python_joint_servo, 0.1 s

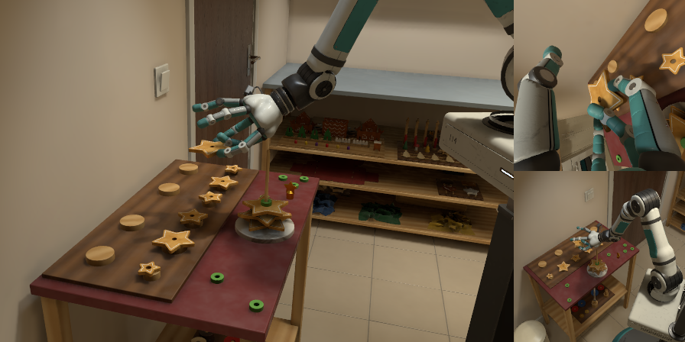R joints 35 31 125 -54 -40 -121, 614 -221 213, 84 6 -54, -48 55 -68, 76, tips 0 -93 146, 34 -13 149, -6 -8 130, -22 28 149, -86 -28 147. Torso joints 793. Base. Camera 684 790 566, -14 -91 -38, -99 14 4
arm.servo_j([0.603, 0.536, 2.183, -0.943, -0.701, -2.118])
arm.gripper.move(0.076)
arm.move_thumb(0.000, -0.093, 0.146)
arm.move_index(0.034, -0.013, 0.149)
arm.move_middle(-0.006, -0.008, 0.130)
arm.move_ring(-0.022, 0.028, 0.149)
arm.move_little(-0.086, -0.028, 0.147)
torso.move(0.793)
base.move(0.000, 0.000, 0.000)

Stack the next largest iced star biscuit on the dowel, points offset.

arm.servo_j([0.700, 0.456, 2.278, -1.123, -0.772, -2.077])
arm.gripper.move(0.061)
arm.move_index(0.024, -0.007, 0.146)
arm.move_ring(-0.014, 0.021, 0.146)
arm.move_little(-0.085, -0.028, 0.147)
